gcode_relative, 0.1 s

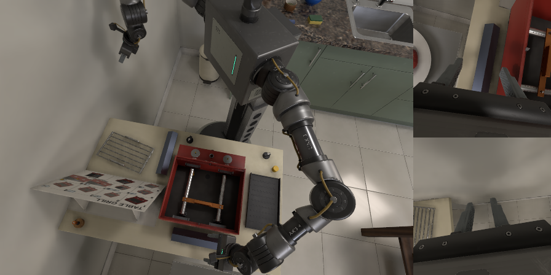R 494 -356 265, 46 -30 -84, -55 -84 0, 33. L 498 600 128, 44 -35 -83, -62 -79 0, 74. Base. Camera 525 540 1027, -24 -37 -90, -89 46 5

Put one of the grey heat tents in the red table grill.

T2 G91 G1 X4.6 Y-2.7 Z-8.2 A-0.5 B0.2 C0.0 S77.3
